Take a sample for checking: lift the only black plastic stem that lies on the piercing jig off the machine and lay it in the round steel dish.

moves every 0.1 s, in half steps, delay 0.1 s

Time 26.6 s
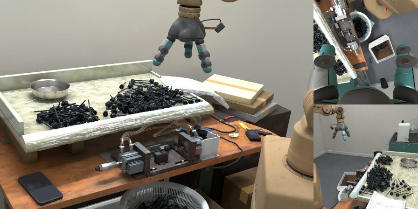C522 R522578545500600500478500402133t500420620i570540620m430540620e626508520

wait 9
R499500503500502500500
R496508511500512500500t500504500i497498500m503498500
R491520519500524500500t500507500i494496500m506496500
R485528529500536500500t500510500i491495500m509495500
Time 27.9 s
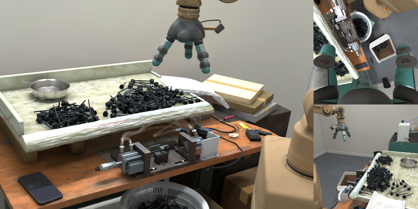C522 R521579547500600500472500404133t500422620i568539620m432539620e625508520

R483532534500546500500t500511499i491495499m509495499
R484536536500552500500t500511499i491495499m509495499
R486536535500556500500t500511499i491495499m509495499
R487536533500558500500t500511500i491495500m509495500
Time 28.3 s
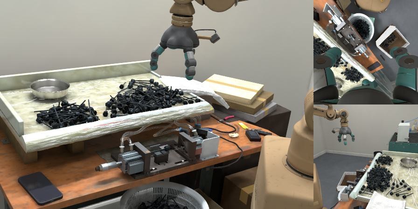C522 R518586554500600500441500420111t500434619i557533620m443533620e619508522

R488534530500558500500t500511500i490494500m510494500
R489534527500556500500t500512500i489494500m511494500
R490534527502556499500t500512500i490494500m510494500
R490532525502556499500t500512497i490494498m510494498
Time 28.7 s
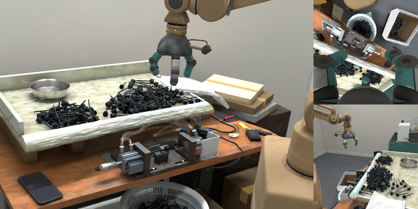C522 R515594561500600500412500452086t500447619i547527620m453527620e612508524

R490532522500556500500t500512494i490494495m510494495
R492534521500556500500t500511492i490494493m510494493
R492534521500558500500t500505496i494497496m506497496
R492534521500558500500t500505496i495497496m505497496
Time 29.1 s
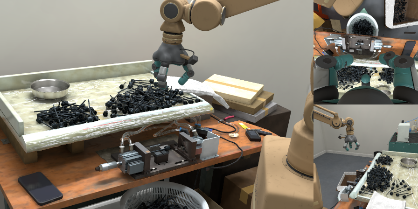C522 R513603566500600500400500498058t500462613i535520614m465520614e604509528

R494534520500556500500t500502499i497498499m503498499
R495534518500556500500t500508496i489494495m511494495
R495534518500556500500t500501499i498499498m502499498
R495536518500558500500t500504498i495497497m505497497
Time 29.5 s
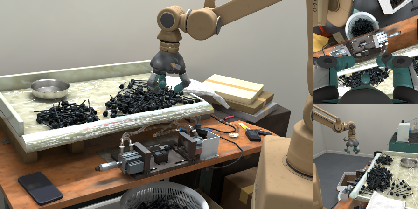C522 R512609570500600500406500535047t500466611i529517612m471517612e600510530

R497538517500556500500t500500499i500500499m500500499
R496540515500556500500t500498501i502501500m498501500
R496540515500558500500t500498501
R498540514500558500500t500498501
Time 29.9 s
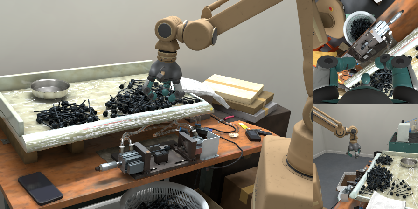C522 R511618573500600499429500571046t500466610i529517610m471517610e594512534

R500542513502556499500
R500546513502556499500
R499550512500556500500
R501550511500554500500
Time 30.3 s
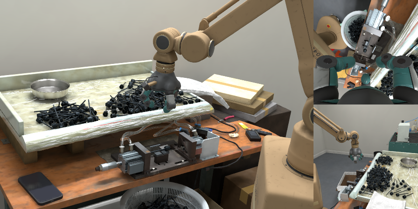C522 R510628576500600500465500594049t500465611i530517611m470517611e588515537

R502548510500550500500
R504548509500542500500
R503546507500532500500
R504544505500516500500
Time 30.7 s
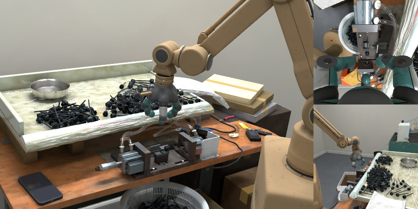C522 R511639578500600500499500600049t500465611i530518611m470518611e581519542

R504538503
R503522501500500500500
hold
hold
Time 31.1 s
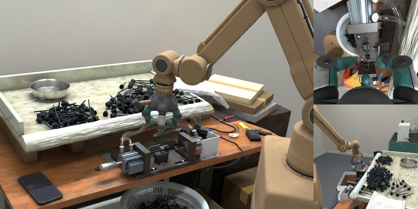C522 R511645579500600500504500600049t500465611i530518611m470518611e576522545

R500500500
R501502502t500501499i499500499m501500499
R508516507t500505499i496498499m504498499
R518532514t500508499i493496499m507496499
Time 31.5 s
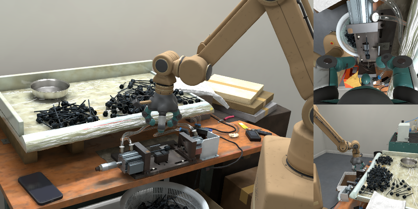C522 R512646579500600500504500600049t500465610i530517610m470517610e576523545

R523550520t500505499i496498499m504498499
R525560521t500502499i496498498m504498498
R521562517t500501500i499499500m501499500
R515556513t500504500i496498500m504498500
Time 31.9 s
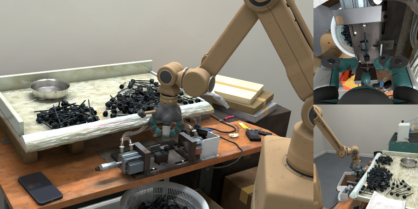C522 R516657583500600500504500600038t500471609i525515609m475515609e572527550

R511548508t500501500i499499500m501499500
R507540506t500503499i496498498m504498498
R505530502t500502500i498499500m502499500
R503520501t500501500i499499500m501499500
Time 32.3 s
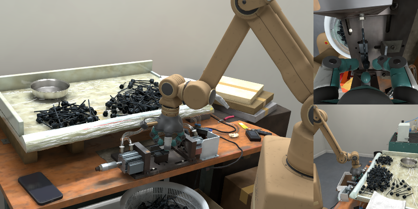C522 R518668585500600500504500600032t500473609i523513609m477513609e566534555

R503510501t500502499i497499499m503499499
Rt500499500i500500501m500500501
R500500500t500501499i498499499m502499499
Rt500500501i500500501m500500501
Rt500504501i497498501m503498501
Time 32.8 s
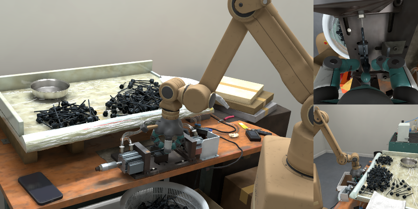C522 R519670585500600500504500600029t500475609i521512609m479512609e564536557

Ri496498501m504498501
Rt500504501i495497502m505497502
Rt500505500i494497502m506497502
Rt500505500i494497501m506497501
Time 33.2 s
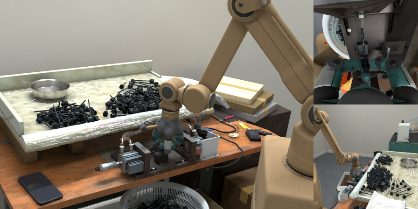C522 R519670585500600500504500600021t500478610i518510611m482510611e564536557

Rt500501500i499499500m505497500
Rt500501499i498499498m502499498
Rt500503496i496498495m504498495
Rt500503497i496498496m503498496
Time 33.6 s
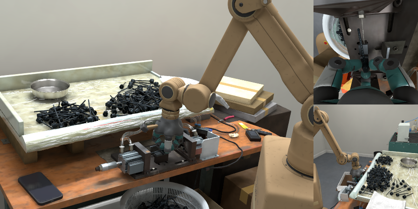C522 R519670585500600500504500600017t500479611i516509612m485509612e564536557

Ri497498498m502499498
Rt500502499i498499499
Rm502499498
hold
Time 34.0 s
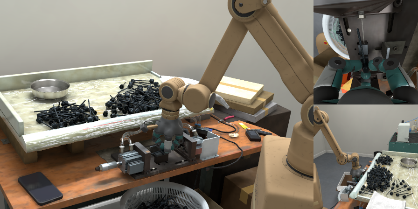C522 R519670585500600500504500600016t500480610i516509611m485509611e564536557

hold
R500480500
R500456500
R500432500
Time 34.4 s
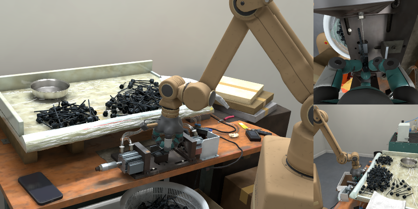C522 R518667585500600500504500600016t500481609i516509611m485509611e565535556

R498412501i498498498
R496398502
R493392503i497498498
R488390508504500503500i497498497
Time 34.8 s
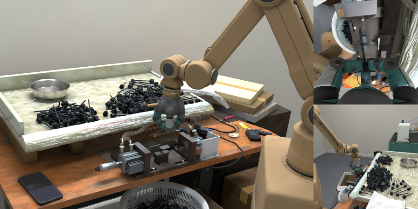C522 R518647585500600500504500600016t500481609i516509611m485509611e576524549

R481390511505498506500t500502498i497497497m502498498
R470394516509496509500
R457398522514492511500
R446408530517490512500t500501499i497497497
